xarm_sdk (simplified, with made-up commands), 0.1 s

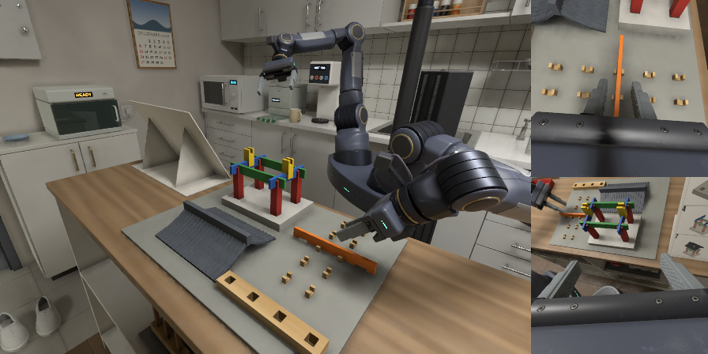R 410 -108 1202, 29 70 -66, 83 -53 -19, 110. L 366 433 967, 45 -56 -70, -77 -63 0, 32. Base. Camera 610 846 1269, -16 -91 -38, -99 17 1
right.set_servo_cartesian([410.1, -107.9, 1201.9, -163.7, -46.9, 45.5])
right.set_gripper_position(850)
left.set_servo_cartesian([365.8, 432.9, 967.0, 179.7, -45.8, -50.4])
left.set_gripper_position(248)
base.move(0.0, 0.0, 0.0)

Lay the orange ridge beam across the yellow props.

right.set_servo_cartesian([410.0, -107.9, 1201.9, -163.7, -47.0, 45.5])
left.set_servo_cartesian([370.7, 426.2, 955.2, 179.6, -45.8, -50.3])
base.move(0.0, 0.1, 0.0)
